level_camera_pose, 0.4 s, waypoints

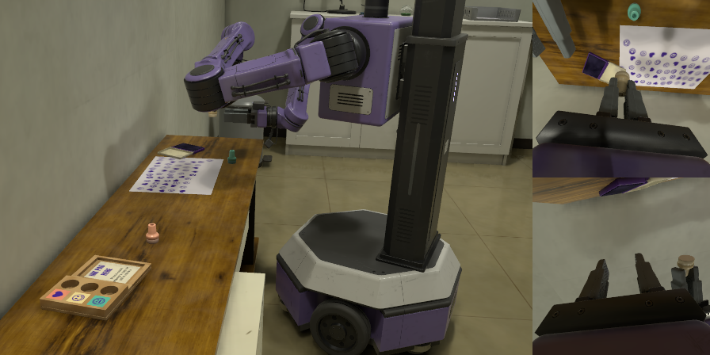R -108 388 1658, -100 0 0, 0 1 -100, 44. L -144 333 1542, -33 94 6, -19 0 -98, 15. Base. Camera 502, 1 34 94, 100 -3 0
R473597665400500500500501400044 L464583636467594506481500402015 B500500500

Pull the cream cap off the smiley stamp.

L474579660468594511468500405000
